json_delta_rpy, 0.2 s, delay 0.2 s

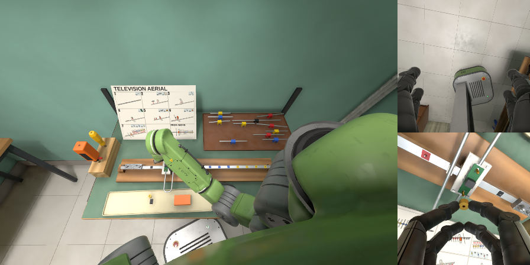R 467 -20 104, 34 3 -94, -9 100 0, 11, tips 18 -13 147, 18 14 146, -18 7 145, -18 -8 144. L 19 541 134, 0 0 -100, 96 -28 0, 126, tips 18 74 147, 18 -74 147, -18 -74 147, -18 74 147. Base. Head -25 55. Camera 96 -29 760, 52 -24 -82, -42 -91 0

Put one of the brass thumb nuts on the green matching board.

{"right": {"position": {"x": -1.1, "y": -0.1, "z": -3.1}, "grip": 0.00}}
